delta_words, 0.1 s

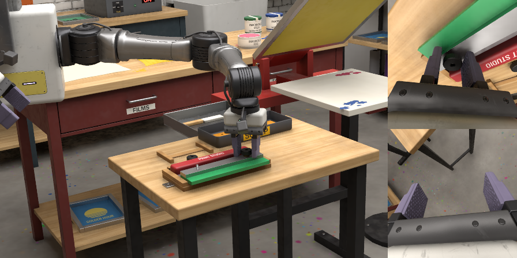R -435 410 1431, 63 77 5, -2 9 -100, 94. L 98 557 1490, 0 100 0, -95 0 32, 34. Camera 608, -2 32 95, 100 6 0

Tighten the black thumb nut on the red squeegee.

R right 0 tipaway 0 L right 0 ccw 28
